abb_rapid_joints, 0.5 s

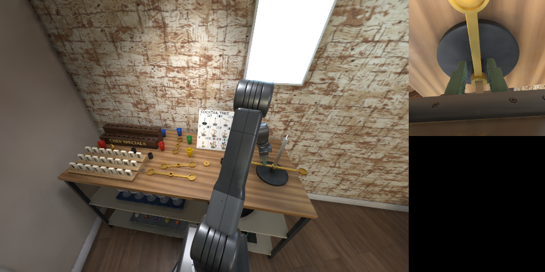R joints 15 46 85 -24 49 97, 555 -263 878, -3 -31 -95, 99 -10 0, 30. Torso joints 429. Base. Head 9 36. Camera -81 12 1487, 80 12 -58, 15 -99 0
MoveAbsJ [14.8,46.0,84.5,-23.8,49.0,96.7], vmax, fine, tool0;
g_MoveTo 29.5;
Set_torso [429.2];
Set_base [0.0,0.0,0.0];
Set_head [8.5,35.5];

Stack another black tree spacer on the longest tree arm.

MoveAbsJ [8.1,42.4,83.5,-10.8,54.0,92.7], vmax, fine, tool0;
g_MoveTo 50.5;
